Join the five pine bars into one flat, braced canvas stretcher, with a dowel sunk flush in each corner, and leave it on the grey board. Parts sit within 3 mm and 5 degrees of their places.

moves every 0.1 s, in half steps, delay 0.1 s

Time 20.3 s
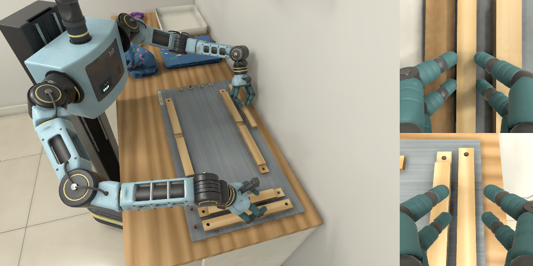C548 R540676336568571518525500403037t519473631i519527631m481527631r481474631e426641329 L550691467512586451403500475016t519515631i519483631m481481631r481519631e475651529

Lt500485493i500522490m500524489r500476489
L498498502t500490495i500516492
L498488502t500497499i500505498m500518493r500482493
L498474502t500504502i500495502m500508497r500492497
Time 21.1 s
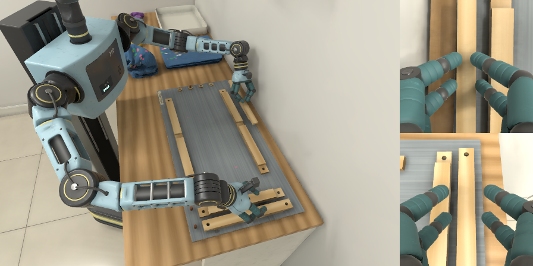C548 R540676336568571518525500403037t519473631i519527631m481527631r481474631e426641329 L549684467513587452404500473009t519512630i519487629m481482631r481518631e475650530

L461462465493458503500t500489495i500516493m500521491r500479491e482512515
L457478462493452503500m500522490r500478490
L456490459493450505500t500495498i500508496m500521491r500479491
L456496459493450505500t500502501i500499501m500512496r500488496
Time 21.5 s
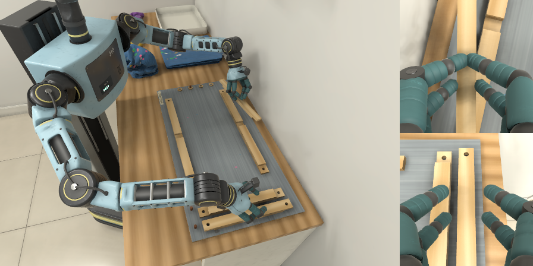C548 R540676336568571518525500403037t519473631i519527631m481527631r481474631e426641329 L544678462523585454412498452000t519506627i519495626m481483631r481517630e473650533

L456498457493450505500t500507503i500490503m500503499r500497499
L456500459493450505500
L456498457493450505500t500503501i500495502m500507498r500493498
L456498457493450505500t500496498i500506498m500514495r500486495
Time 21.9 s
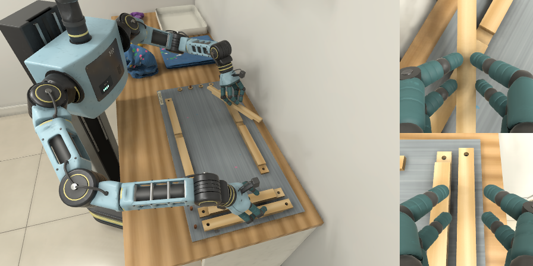C548 R540676336568571518525500403037t519473631i519527631m481527631r481474631e426641330 L538678455534585459429494429009t519512630i519487629m481482631r481518631e470653533

L456498457493450505500t500489495i500516493m500522491r500478491
L456500459493450503500t500488495i500518492m500524489r500476489
L456500459493450503500t500493497i500511495m500523490r500477490
L456498459493450503500t500500501i500501500m500514495r500486495e503532449
